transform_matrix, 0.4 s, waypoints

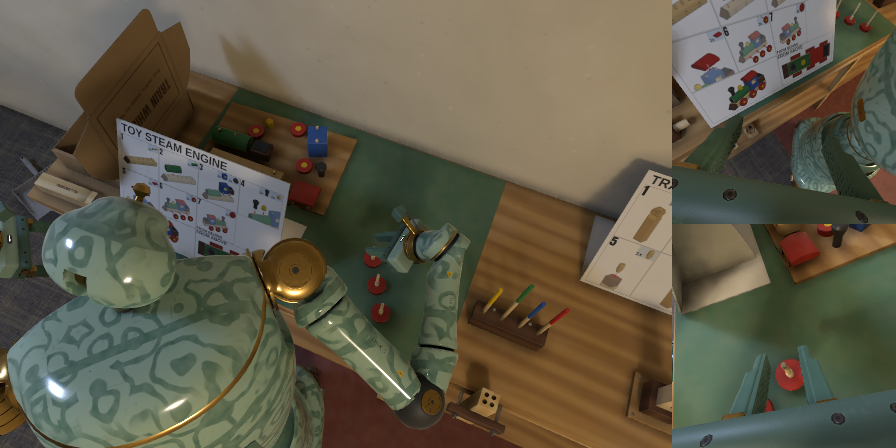R 180 -455 88, 57 39 -72, 57 -82 0, 30. L 369 144 219, -5 -71 -70, -100 7 0, 84. Base. Camera -233 -185 1131, 42 -18 -89, -40 -91 -1
right matrix: 0.590 0.567 0.575 0.180 0.408 -0.824 0.394 -0.455 0.697 0.002 -0.717 0.088; gripper: 0.030
left matrix: -0.054 -0.997 -0.048 0.369 -0.701 0.072 -0.710 0.144 0.711 -0.005 -0.703 0.219; gripper: 0.084
base: 0.000 0.000 0.000

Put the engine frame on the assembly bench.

right matrix: 0.573 0.593 0.565 0.260 0.423 -0.805 0.416 -0.429 0.702 0.001 -0.713 0.140; gripper: 0.066
left matrix: -0.053 -0.997 -0.048 0.369 -0.701 0.072 -0.710 0.143 0.711 -0.004 -0.703 0.218
